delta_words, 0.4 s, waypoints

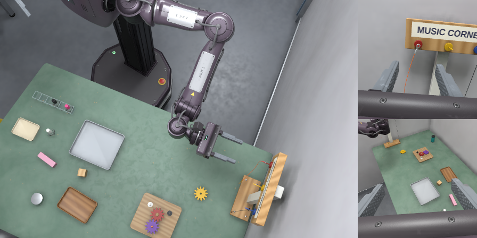R -506 913 566, 54 56 -63, -73 -5 -68, 110. L 190 1121 218, 92 2 -38, -38 0 -92, 59. Base. Camera 2272, 0 96 28, 100 0 0

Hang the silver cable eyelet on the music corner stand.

R right 1 tipaway 0 L left 7 up 1 away 2 tipaway 0 B500500500
